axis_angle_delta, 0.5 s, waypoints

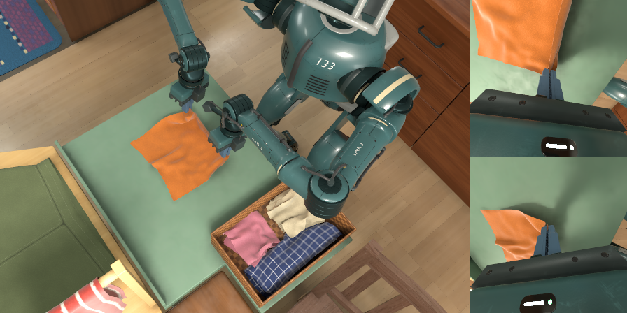R 390 -169 56, 17 0 -99, -97 -20 -16, 2. L 387 13 55, 16 -1 -99, -99 3 -16, 2. Base. Camera 734 437 1212, -28 -31 -91, -79 61 4

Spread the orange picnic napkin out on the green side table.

right position: -4.3 0.1 -2.5; rotation: -0.27 0.95 0.14 0.1; gripper: 0.0
left position: -4.3 0.1 -2.5; rotation: 0.71 0.69 0.14 0.1; gripper: 0.0
